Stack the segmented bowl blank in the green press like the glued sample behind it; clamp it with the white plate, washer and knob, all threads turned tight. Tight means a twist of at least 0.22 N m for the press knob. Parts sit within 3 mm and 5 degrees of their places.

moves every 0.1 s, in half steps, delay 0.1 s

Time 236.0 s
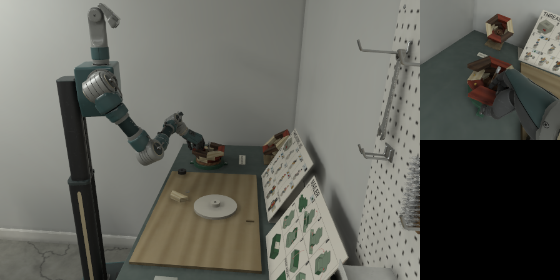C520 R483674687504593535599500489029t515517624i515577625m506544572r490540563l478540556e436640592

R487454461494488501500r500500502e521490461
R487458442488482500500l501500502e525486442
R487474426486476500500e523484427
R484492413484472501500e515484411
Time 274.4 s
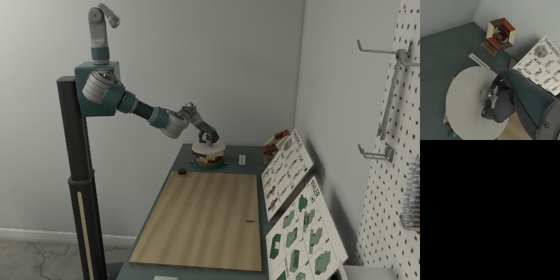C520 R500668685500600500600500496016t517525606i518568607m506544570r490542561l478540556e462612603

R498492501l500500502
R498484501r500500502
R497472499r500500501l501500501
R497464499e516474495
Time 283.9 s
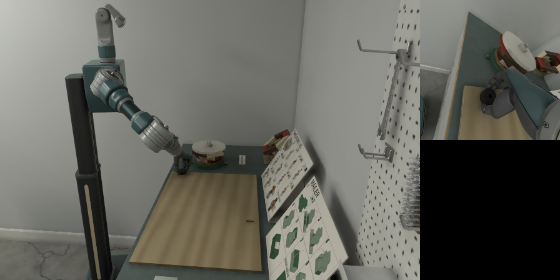C520 R465689647500600500553500585038t515519624i523571626m507573625r490540563l479539557e452606551

R504450510500496500500r500500497l500500498e520464497
R509436515500494500500
R519432526497484499500r500501497l500500498
R527436535497474499500
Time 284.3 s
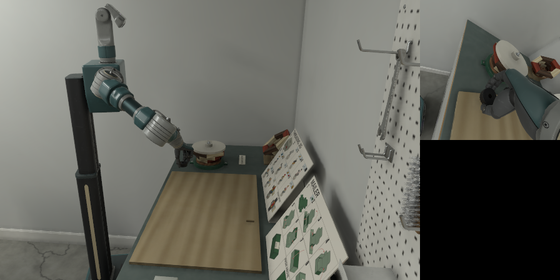C520 R467677649500600500549500587038t515519624i524571626m507572625r490540560l479539554e455600550

R532448544500468500500t501512498i499494499r500501498l500501498
R536458546500466500500t501511498i499495499m499494498r500501498l500501498
R536464546500466500500
R533468545498464501500t501512498i499494499r499501499l500501499
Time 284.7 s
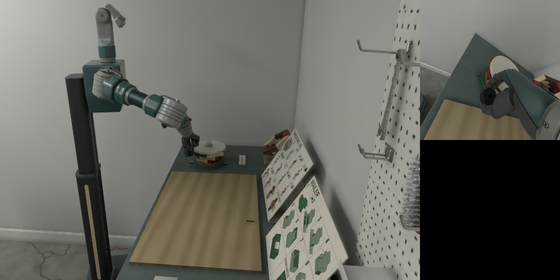C520 R475667658500600500527500596038t515519624i524571626m506572625r490542557l478541552e466586558

R534470543498464501500i499495499r499501499
R537468545500466500500t501513498i499494499e526448557
R542464552500468500500t501515497i499493498m500493498r500501499e514500541
R542462556500466500500t501513498i500494499e511526540
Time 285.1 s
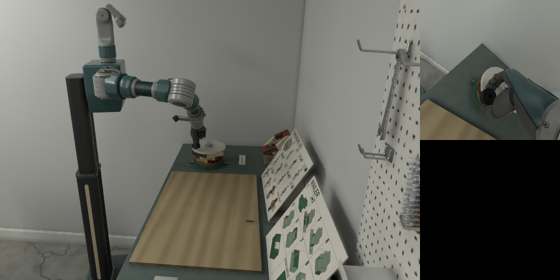C520 R484660667500600499501501600038t515519624i523571626m506572625r490542556l478541551e475570573

R542462556500464500500t501514497i500493498
R538468554500464500500t501516497m500492498
R534476547500464500500
R527488540500466500500
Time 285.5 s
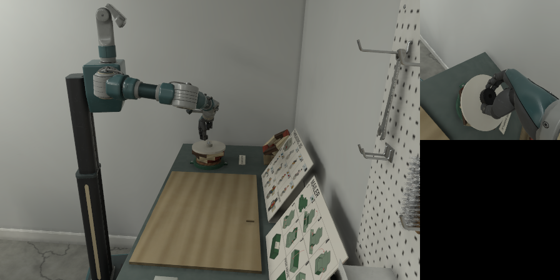C520 R494653679500600499475501597037t515519624i524570625m506572625r490543556l478542551e477576583

R522504531502470499500
R518516524501474497500
R509522515499484498500
R501524509500492500500t501513498i499494499m500493498
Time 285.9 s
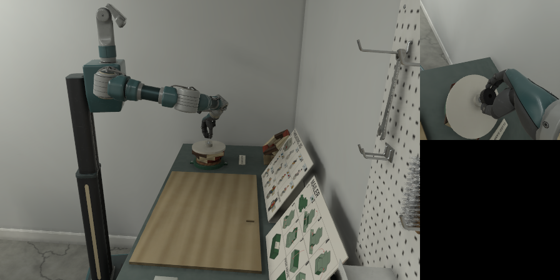C520 R499654685500600500454500589037t515519624i524570625m506572625r490543556l478542551e478583594

Rt501511498i499495499m500494498
R497504499
R498500501499500498500
hold
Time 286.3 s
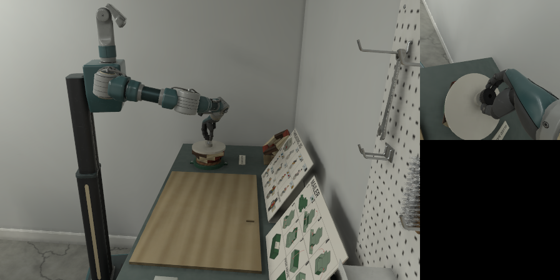C520 R499657685500600500453500588038t515519624i524571625m506572625r490543556l478542551e477585597

hold
hold
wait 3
R498504501
R498510501
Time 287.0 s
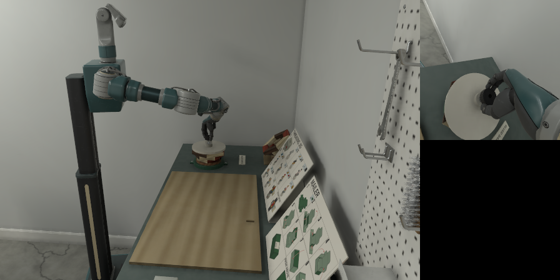C520 R499657685500600500453500588038t515519624i524571625m506572625r490543556l478542551e477585597

R498512501e500504507
R497508502
R497504502
R497504502
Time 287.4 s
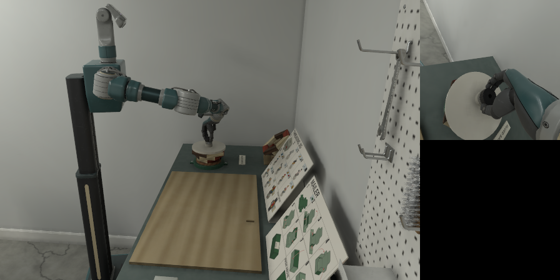C520 R499659685500600500453500588038t516518624i524570625m506572625r490543556l478542551e477586598

R498506501
Rt499512498m500495499
Rt499514498m500494499
Rt500515497i499494499
Rt500517497i499493499m500493498
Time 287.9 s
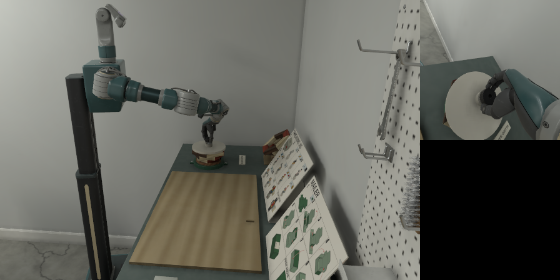C520 R499660685500600500453500588038t516518624i524570625m507572625r490543556l478542551e477587598

hold
R499504503500506500500
R499504503500534500500
R499504503500564500500e507460470
R499504503500570500500
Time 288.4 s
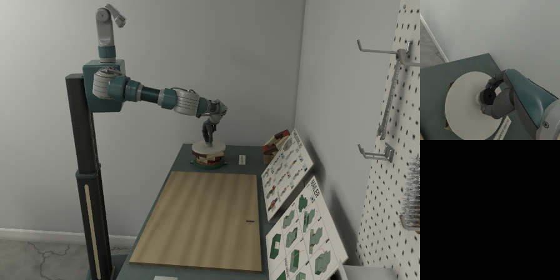C520 R499660685500600500468500595037t515518624i524570625m507571625r490543556l478542551e477586596

R499504503500552500500
R499504503500532500500
R498504501500524500500e504462510
R498504501500524500500
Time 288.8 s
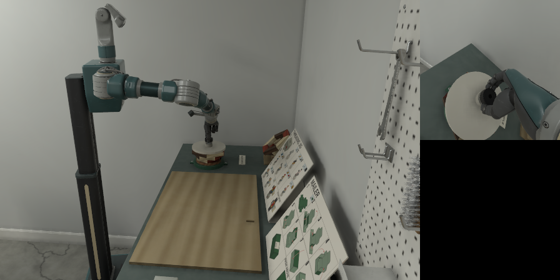C520 R499660686500600500502500600037t515518624i524570625m507571625r490543556l478542551e479575593

R499504503500524500500
R498504501500524500500
R497504502499524498500
R494506501498522501500e496448543
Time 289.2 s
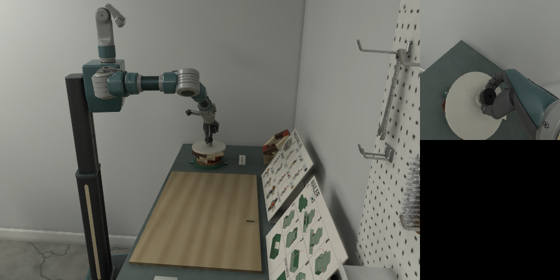C520 R500660686500600500520500598037t514518624i524570625m507572625r490543556l478542551e479565597

R492506503499520503500e501514490
R496504500500530500500e504568450
R499504498500546500500t505517497i499496499
R500504500500554500500e495590458
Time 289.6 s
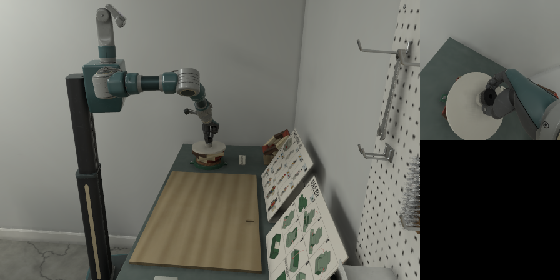C520 R499660686499600500539500592037t512519624i524569625m507572625r490543556l478542551e479565597

R500504500499556498500e491596466
R502502499500566500500
R500504500500588500500t503516497i499493499m499492498
R500504500502606499500e493550554
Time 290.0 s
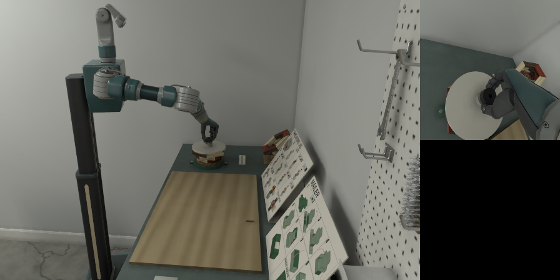C520 R500660686499600500576501565037t516519624i524571625m507572625r490543556l478542551e478581591

R499502498502614499500
R499502498500614500500e487542586
R498502497498614501500
R498502497498614501500e476538595
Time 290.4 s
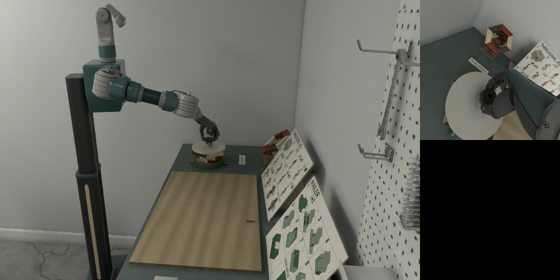C520 R500660686500600501599500488037t516519624i524571626m506572625r490543556l478542551e476591605

R495504496498614501500
R495504496498614501500e467522591
R493502497498614501500
R493504497498612501500e466500585
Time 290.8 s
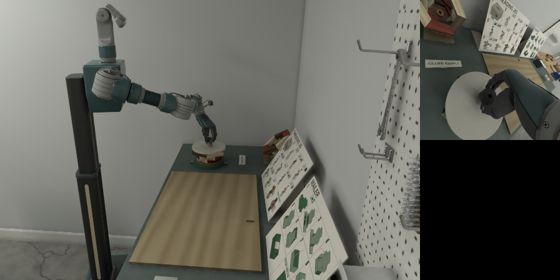C520 R501660685500600500557500418037t516519624i524571626m506572625r490543556l478542551e470598624

R491504496500612500500t500516497i499492498m500492498e471478579
R491500496500590500500e480472562
R492496498501546502500e491482531
R493494497501514502500t498516497m500493498
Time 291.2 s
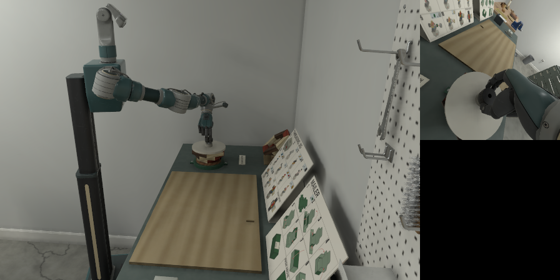C520 R500660685500600499489499401037t517519624i524570625m506572625r490543556l478542551e465595640

hold
hold
R493494500500490500500t498513498i499495499m500495499
R493496500500476500500t499505500i500498500m500498500
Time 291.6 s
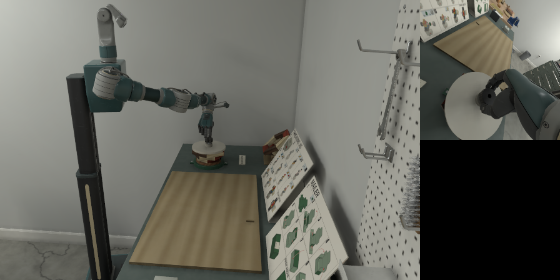C520 R500660685500600500487500401038t517518624i524570625m507571625r490543556l478542551e465594641

R496496500500444500500t500499500i500501500m500501500
R498496501500410500500t499499500e531482448
R500498500500394500500t499498500i500501500m500502500e533488432
R500500500500392500500t500497500i500501500m500502500e527508422
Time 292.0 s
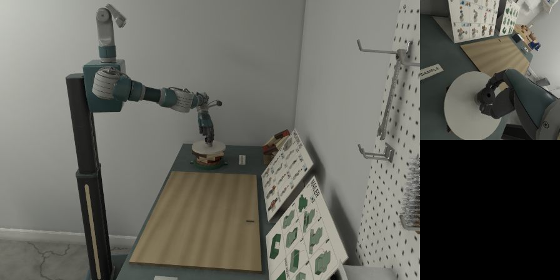C520 R500659685500600500536500407041t517517625i524573626m507573625r490543556l478542551e468593634

R499500503500392500500t500495500i500505500m500506500r500500501l500500501e521520416
R499498503499392498500t499496500i499508500m500506500r500498504l500500503
R498498501499392498500t498498500i500506500r500499504l500499503
R498498501500394500500t498500500i500502500r500498506l501498505
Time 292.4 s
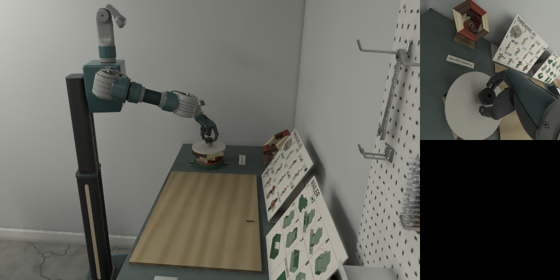C520 R500659685500600499593500462052t517513625i524580626m507579625r490542558l478541553e474594616

R498500501500394500500l501499503e516466415
R498500501500394500500r500500504l500500503
R497500502500392500500r500500502l500500502e507460428
R497500502500396500500r500500502
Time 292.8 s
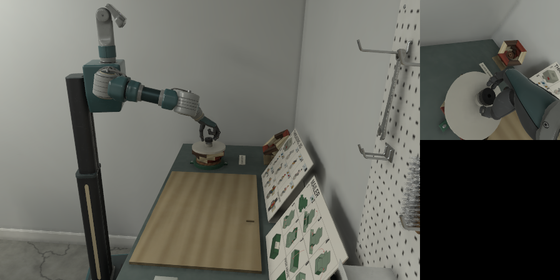C520 R500659685500600499591500540052t515513625i524580626m507580625r490541564l478540557e477587598

R499498503500412500500r500500502
R499500503501428502500r500500502l501500501e505452490
R499500503501434502500
R499498503500442500500
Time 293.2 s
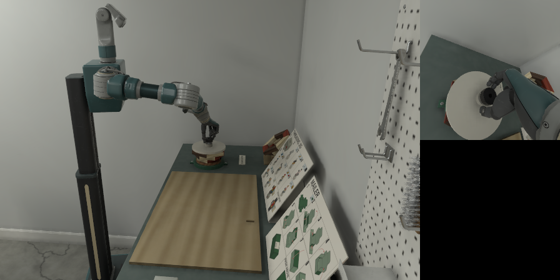C520 R499660685500600499549501587052t515513625i524580626m507580625r490541566l479540559e478578590

R501498502500450500500l500499501
R501498502500454500500e499520498
R499498503501454497500e494564487
R496500500500450500500e489584486
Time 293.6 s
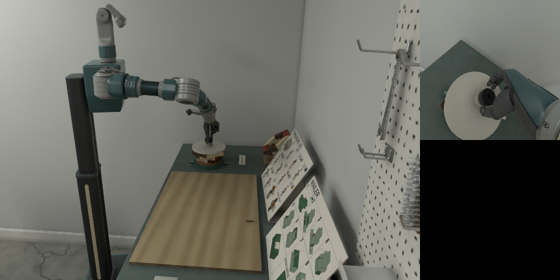C520 R500659686500600499513501599052t515513625i524580626m507580625r490540566l479539560e479573592

R497500499500438500500e484594505
R497500502500426500500e481592530
R496502500499414498500
R496504500499402498500
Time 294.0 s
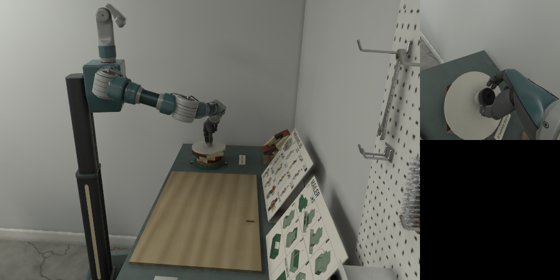C520 R500659686500600500465500593052t515513625i524580626m507580625r490540566l479539560e476591593

R496500500499396498500
R496500500497392499500
R496498500497412499500
R496496500499454498500
